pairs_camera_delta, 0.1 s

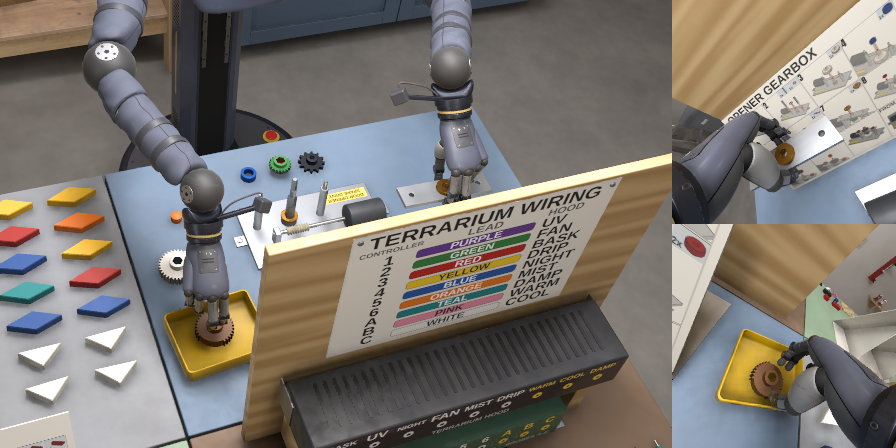R -214 145 1780, -13 62 77, 19 78 -59, 40, tips 15 19 124, 24 74 125, 7 74 125, -10 40 66, -21 38 59. L 196 -63 1821, -12 63 76, -37 -75 56, 39, tips 14 -19 124, 24 -72 126, 7 -73 126, -10 -43 56, -22 -42 51. Camera 1571, 13 -62 -78

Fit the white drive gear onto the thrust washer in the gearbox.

R: position x=-19 y=-36 z=+9 rotation rx=+0.6 ry=-1.7 rz=-2.1 grip=-1 thumb thumb_x=+0 thumb_y=+0 thumb_z=+0 index index_x=+0 index_y=+0 index_z=+0 middle middle_x=+0 middle_y=+0 middle_z=+0 ring ring_x=+0 ring_y=+0 ring_z=+0 little little_x=+0 little_y=+1 little_z=+1 | L: position x=-1 y=-1 z=-1 rotation rx=+0.0 ry=+0.0 rz=+0.0 grip=-15 thumb thumb_x=+1 thumb_y=-20 thumb_z=-4 index index_x=-1 index_y=+10 index_z=-2 middle middle_x=+0 middle_y=+8 middle_z=-2 ring ring_x=+0 ring_y=+0 ring_z=+0 little little_x=+0 little_y=+0 little_z=+0
